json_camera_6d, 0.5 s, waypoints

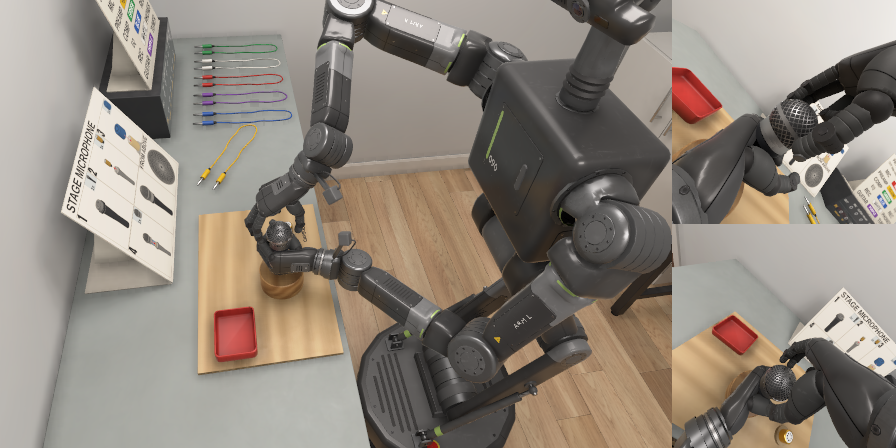R -119 16 1010, -4 67 74, -96 18 -22, 66, tips 14 6 124, 24 87 126, 6 86 125, -10 42 60, -22 40 54. L -163 16 1080, -65 -63 43, 76 -46 47, 6, tips 15 -16 124, 17 -36 89, 5 -38 71, -10 -34 65, -20 -32 64. Base. Camera 951, 5 -67 -74
{"right": {"position": [-0.119, 0.016, 1.010], "rotation": [0.283, 0.722, -0.631, -0.958, 0.183, -0.220], "gripper": 0.066, "thumb": [0.014, 0.006, 0.124], "index": [0.024, 0.087, 0.126], "middle": [0.006, 0.086, 0.125], "ring": [-0.010, 0.042, 0.060], "little": [-0.022, 0.040, 0.054]}, "left": {"position": [-0.163, 0.016, 1.080], "rotation": [0.093, -0.629, -0.772, 0.756, -0.460, 0.465], "gripper": 0.006, "thumb": [0.015, -0.016, 0.124], "index": [0.017, -0.036, 0.089], "middle": [0.005, -0.038, 0.071], "ring": [-0.010, -0.034, 0.065], "little": [-0.020, -0.032, 0.064]}, "base": [0.000, 0.000, 0.000]}

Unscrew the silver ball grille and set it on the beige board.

{"right": {"position": [-0.120, 0.017, 1.009], "rotation": [-0.739, 0.477, -0.476, -0.672, -0.571, 0.470], "gripper": 0.064, "thumb": [0.015, 0.008, 0.124], "index": [0.024, 0.087, 0.126], "middle": [0.006, 0.086, 0.125], "ring": [-0.010, 0.041, 0.065], "little": [-0.021, 0.040, 0.059]}, "left": {"position": [-0.163, 0.017, 1.079], "rotation": [0.090, -0.630, -0.771, 0.757, -0.460, 0.465], "gripper": 0.007, "thumb": [0.015, -0.016, 0.124], "index": [0.017, -0.035, 0.089], "middle": [0.005, -0.041, 0.064], "ring": [-0.010, -0.038, 0.059], "little": [-0.018, -0.032, 0.064]}, "base": [0.000, 0.000, 0.000]}
